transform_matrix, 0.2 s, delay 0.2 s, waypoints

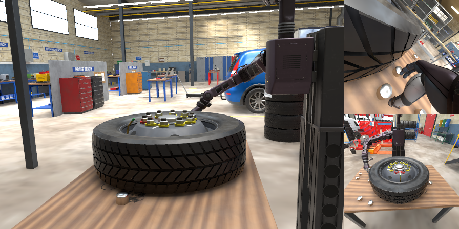R 484 -418 102, 0 1 -100, 98 22 0, 59, tips 12 3 105, 20 75 106, 5 75 105, -8 34 55, -18 32 50. Base. Camera 328 1260 463, 17 -97 -17, -99 -16 -3
matrix: -0.215 0.977 -0.004 0.484 0.977 0.215 0.005 -0.418 0.006 -0.003 -1.000 0.102; gripper: 0.059; thumb: 0.012 0.003 0.105; index: 0.020 0.075 0.106; middle: 0.005 0.075 0.105; ring: -0.008 0.034 0.055; little: -0.018 0.032 0.050
base: 0.000 0.000 0.000

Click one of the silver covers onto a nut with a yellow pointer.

matrix: -0.221 0.975 -0.002 0.484 0.975 0.221 0.003 -0.418 0.004 -0.001 -1.000 0.062; gripper: 0.060; middle: 0.006 0.076 0.106; little: -0.018 0.033 0.050
